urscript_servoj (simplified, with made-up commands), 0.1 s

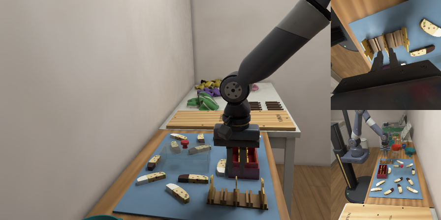R joints 5 30 105 -1 44 80, 432 -33 109, 1 -1 -100, 100 9 1, 18. Torso joints 505. Base. Camera 360 604 463, 37 -89 -27, -93 -36 -8
servoj([0.0845, 0.5206, 1.8365, -0.0114, 0.7746, 1.4002])
rq_move(213)
set_torso([0.505])
set_base([0.000, 0.000, 0.0000])

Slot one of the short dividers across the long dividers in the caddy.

servoj([0.0892, 0.5403, 1.8413, 0.0002, 0.7527, 1.3873])
